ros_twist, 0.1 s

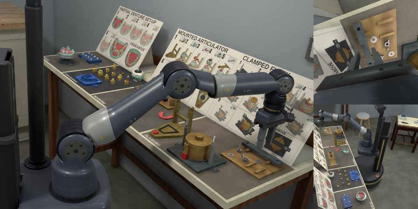R 694 -30 65, -1 0 -100, -92 -39 1, 37. Base. Camera -8 -1063 690, 26 88 -41, 97 -24 10

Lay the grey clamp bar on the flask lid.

twist: {linear: {x: 0.009, y: 0.003, z: -0.030}, angular: {x: 0.00, y: 0.00, z: 0.00}}
gripper: {position: 0.037}
cmd_vel: {linear: {x: 0.000, y: 0.000}, angular: {z: 0.00}}
